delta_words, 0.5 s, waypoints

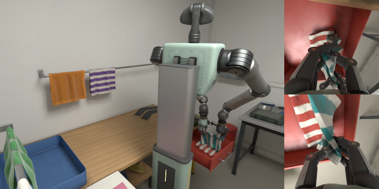R 651 778 1248, 10 99 13, 75 -16 64, 0, tips 0 -1 140, 23 5 144, 0 16 148, -23 -1 141. L 546 768 1341, 14 99 7, 74 -15 65, 0, tips 0 -4 138, 23 7 140, 0 -17 150, -23 -4 145. Base. Camera 1550, 0 30 95, 100 -1 0

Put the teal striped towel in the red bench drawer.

R left 71 down 44 near 65 tipaway 3 tipright 5t500516489i500490495m500480492r500499499 L left 76 down 49 near 65 tipaway 4 tipright 4t500487492i500500500m500526489r500511494
